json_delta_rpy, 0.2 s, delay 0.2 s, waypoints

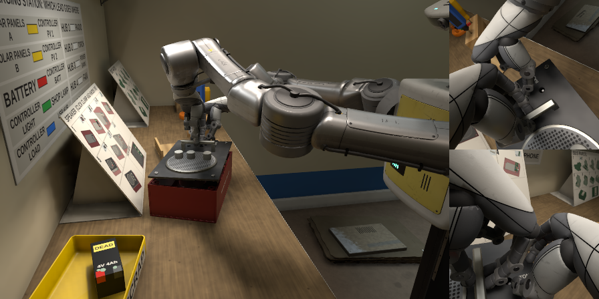R 621 -256 956, 33 24 -91, 66 -75 4, 30, tips 15 30 133, 25 76 135, 7 77 134, -11 43 67. L 632 -196 970, -2 25 -97, 20 95 24, 7, tips 17 -41 133, 24 -64 135, 7 -64 134, -11 -47 60. Base. Camera 615 645 1271, -7 -93 -36, -100 6 2

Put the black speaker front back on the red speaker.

{"right": {"position": {"x": -2.1, "y": -1.9, "z": -14.0}, "rotation": {"roll": -0.1, "pitch": -0.9, "yaw": -0.5}, "grip": 0.37, "thumb": {"thumb_x": -1.5, "thumb_y": -5.9, "thumb_z": 0.6}, "index": {"index_x": 0.0, "index_y": 2.4, "index_z": 0.4}, "middle": {"middle_x": 0.0, "middle_y": 2.9, "middle_z": 1.3}, "ring": {"ring_x": 0.0, "ring_y": 1.3, "ring_z": 0.3}}, "left": {"position": {"x": -2.1, "y": -1.9, "z": -8.0}, "rotation": {"roll": -0.1, "pitch": -0.9, "yaw": -0.5}, "grip": 0.00, "thumb": {"thumb_x": 3.2, "thumb_y": -30.9, "thumb_z": -14.7}, "index": {"index_x": -2.0, "index_y": 17.8, "index_z": -7.7}, "middle": {"middle_x": -2.0, "middle_y": 15.4, "middle_z": -7.7}, "ring": {"ring_x": 0.0, "ring_y": 0.7, "ring_z": 0.4}}, "base": {"forward": 0.1, "left": 0.3, "turn_left": 0.0}}
